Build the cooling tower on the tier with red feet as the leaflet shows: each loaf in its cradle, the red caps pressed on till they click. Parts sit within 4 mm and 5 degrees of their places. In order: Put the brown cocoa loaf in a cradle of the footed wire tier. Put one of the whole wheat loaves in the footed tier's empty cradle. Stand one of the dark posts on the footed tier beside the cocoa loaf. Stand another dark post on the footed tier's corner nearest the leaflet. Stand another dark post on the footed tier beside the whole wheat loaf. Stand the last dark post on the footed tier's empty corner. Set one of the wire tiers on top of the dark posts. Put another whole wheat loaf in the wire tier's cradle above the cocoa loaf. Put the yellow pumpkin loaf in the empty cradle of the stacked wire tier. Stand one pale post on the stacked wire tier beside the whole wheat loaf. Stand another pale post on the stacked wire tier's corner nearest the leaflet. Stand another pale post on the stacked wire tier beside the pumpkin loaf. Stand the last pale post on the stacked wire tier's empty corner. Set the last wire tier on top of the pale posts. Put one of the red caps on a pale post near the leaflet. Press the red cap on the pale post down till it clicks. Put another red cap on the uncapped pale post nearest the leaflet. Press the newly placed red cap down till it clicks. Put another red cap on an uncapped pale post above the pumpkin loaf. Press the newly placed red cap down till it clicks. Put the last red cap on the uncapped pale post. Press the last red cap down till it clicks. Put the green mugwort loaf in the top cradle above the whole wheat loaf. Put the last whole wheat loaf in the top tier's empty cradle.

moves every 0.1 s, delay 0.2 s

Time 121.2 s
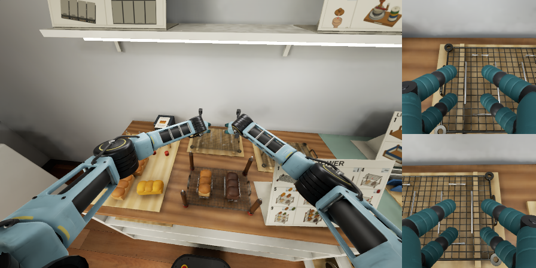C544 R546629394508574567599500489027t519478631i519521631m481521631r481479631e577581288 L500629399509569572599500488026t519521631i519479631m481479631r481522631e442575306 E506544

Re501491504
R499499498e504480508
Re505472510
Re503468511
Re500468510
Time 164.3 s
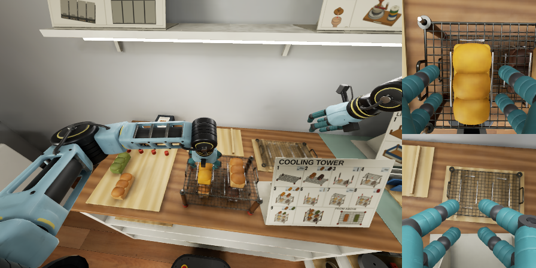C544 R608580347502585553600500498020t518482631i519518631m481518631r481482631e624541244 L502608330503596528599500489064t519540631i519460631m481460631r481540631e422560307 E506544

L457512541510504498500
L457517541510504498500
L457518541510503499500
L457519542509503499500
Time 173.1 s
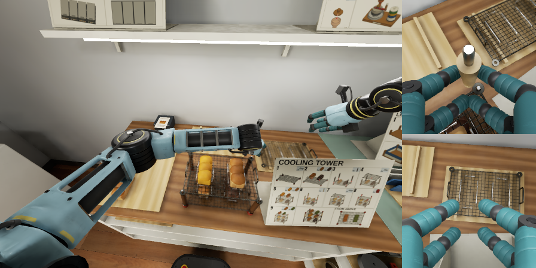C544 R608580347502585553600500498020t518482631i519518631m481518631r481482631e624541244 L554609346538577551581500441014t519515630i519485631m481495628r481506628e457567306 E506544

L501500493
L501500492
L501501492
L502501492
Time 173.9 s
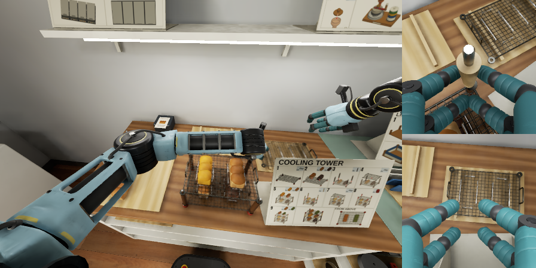C544 R608580347502585553600500498020t518482631i519518631m481518631r481482631e624541244 L555609342538577551581500441014t519515630i519485631m481495628r481506628e458568306 E506544

L499504499
L499504499
L499504499
L499504499
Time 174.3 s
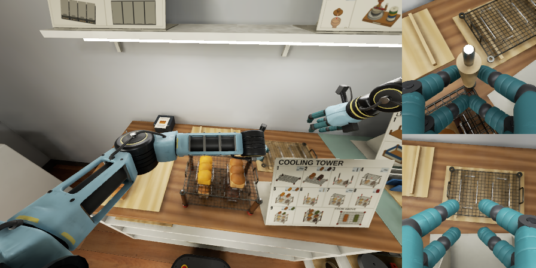C544 R608580347502585553600500498020t518482631i519518631m481518631r481482631e624541244 L556611341538577551581500441014t519515630i519485631m481495628r481506628e458568306 E506544

L498505498
L498505498
L498505499
L499505499
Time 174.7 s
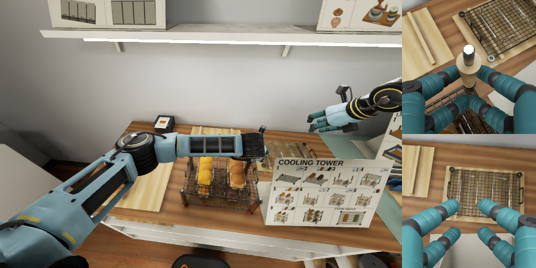C544 R608580347502585553600500498020t518482631i519518631m481518631r481482631e624541244 L556613341538577552581500441014t519515630i519485631m481495628r481506628e458569306 E506544

L499505499
hold
L499502499
hold
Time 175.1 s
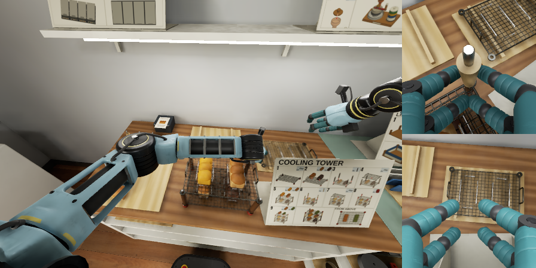C544 R608580347502585553600500498020t518482631i519518631m481518631r481482631e624541244 L556615341538577551581500441014t519515630i519485631m481495628r481506628e458570305 E506544

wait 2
Lt500493498i500513495m500506497r500494497
L498500499t500499500i500501500m500501500r500499500
Lt500502500i500498500m500498500r500502500
Lt500504500i500496500m500496500r500504500
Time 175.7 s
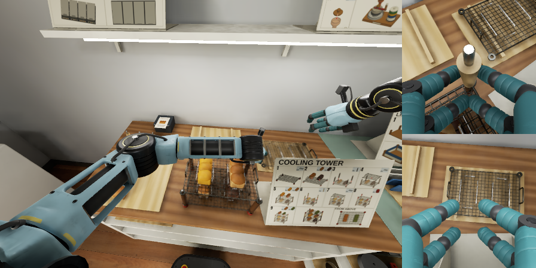C544 R608580347502585553600500498020t518482631i519518631m481518631r481482631e624541244 L556615341538577551581500441015t519515631i519485631m481494628r481506628e458570305 E506544

Lt500508500i500492500m500488501r500511501
L499497499t500508500i500492500m500486502r500513502
L499485499t500504500i500495500m500488502r500512502
L499470499m500492502r500508502
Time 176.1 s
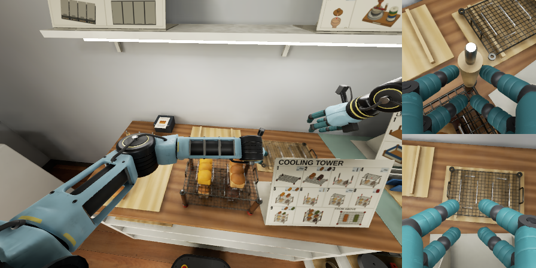C544 R608580347502585553600500498020t518482631i519518631m481518631r481482631e624541244 L556615341538577551581500441027t519522631i519479631m481487629r481513629e458570305 E506544

L498452499r500505501
L496441500
L487437503
L475443507m500499500
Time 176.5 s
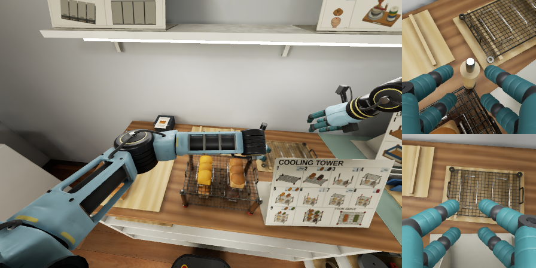C544 R608580347502585553600500498020t518482631i519518631m481518631r481482631e624541244 L555604341538577551581500441033t519524631i519475631m481477631r481523631e458564307 E506544

L459462513500499500500
L446483518500497500500
L438502522500497500500
L436514522500497501500
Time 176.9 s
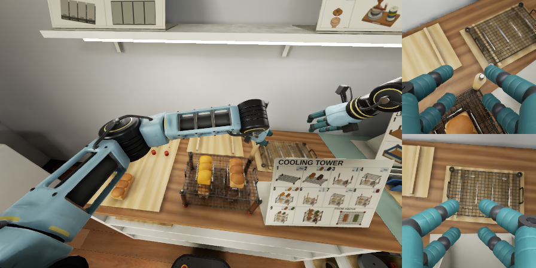C544 R607580347502585553600500498020t518482631i519518631m481518631r481482631e624541244 L546587345538577552581500441033t519524631i519475631m481476631r481524631e447557309 E506544

L436521522500497501500
L437523521500497501500
L437523521499497500500
L437523521499497500500
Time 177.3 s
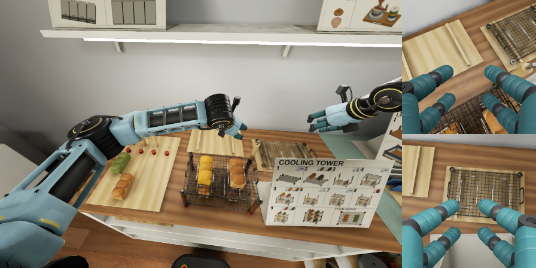C544 R608580347502585553600500498020t518482631i519518631m481518631r481482631e624541243 L525591352536576553583500444033t519524631i519475631m481476631r481524631e428561308 E506544

L436522521500497500500
L436523521500497501500
L437522521500497501500
L438522521
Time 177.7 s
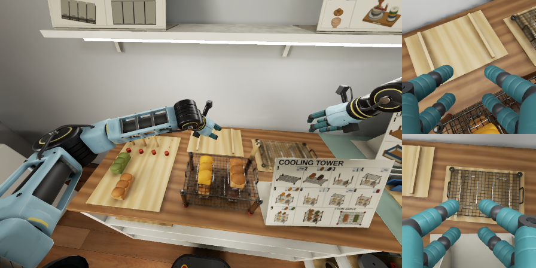C544 R608580347502585553600500498020t518482631i519518631m481518631r481482631e624541244 L504599360535576554585499447033t519524631i519475631m481476631r481524631e411564302 E506544

L438522521500497500500
L437521521
L437522521500497500500
L437521521500497500500
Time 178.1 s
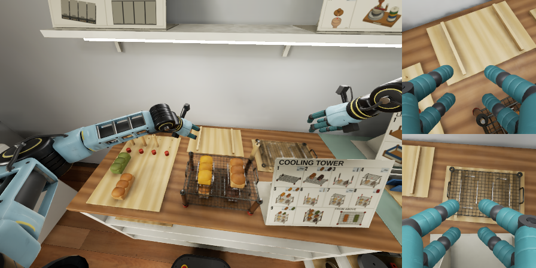C544 R608580347502585553600500498020t518482631i519518631m481518631r481482631e625541244 L482607368533577555586500449033t519524631i519475631m481476631r481524631e399566294 E506544

L437522521500497500500
L438522521500497500500
L438522521
L438521521501497501500
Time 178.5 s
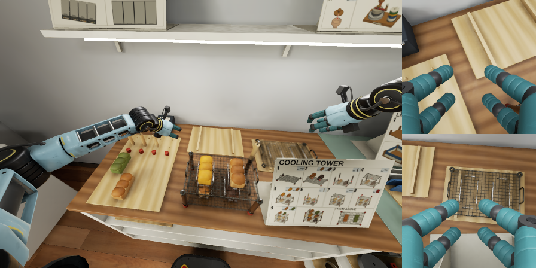C544 R608580347502585553600500498020t518482631i519518631m481518631r481482631e625541244 L461615376531577556588499452033t519524631i519475631m481476631r481524631e392567287 E506544

L441520519501497501500
L447518517
L457514514500498500500
L467510511
